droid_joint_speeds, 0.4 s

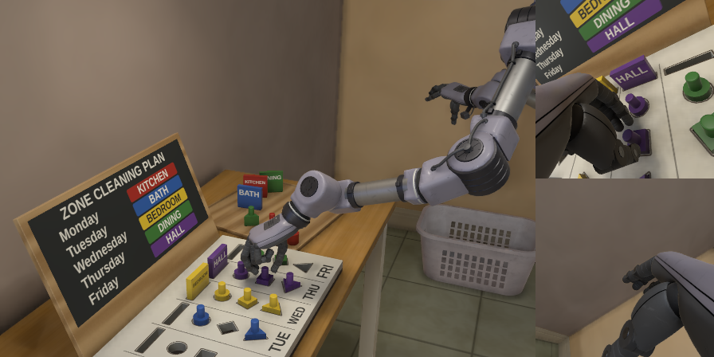R joints -13 18 128 155 49 -160, 482 -303 211, 52 -44 -73, 82 1 57, 96, tips 15 -12 123, 26 105 124, 5 106 125, -16 106 122, -40 102 103. L joints -15 51 80 20 -40 55, 380 678 66, 2 3 -100, -73 -68 -3, 25, tips 15 -27 124, 22 -67 125, 5 -67 125, -11 -40 65, -27 -37 59. Torso joints 569. Base. Camera -393 1502 745, 63 -68 -38, -73 -68 0

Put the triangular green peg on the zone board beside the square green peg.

[0.00, 0.01, 0.00, 0.00, 0.00, 0.00, 0.00, 0.000, 0.000, 0.000, 0.000, 0.000, 0.000, 0.000, 0.000, 0.000, 0.000, 0.000, 0.000, 0.000, 0.000, 0.000, 0.29, -0.11, 0.21, 0.05, -0.34, -0.32, 0.74, 0.000, 0.000, 0.000, 0.000, 0.000, 0.000, 0.000, 0.000, 0.000, 0.000, 0.000, 0.000, 0.000, 0.000, 0.000, 0.000, 0.000, 0.000, 0.000]
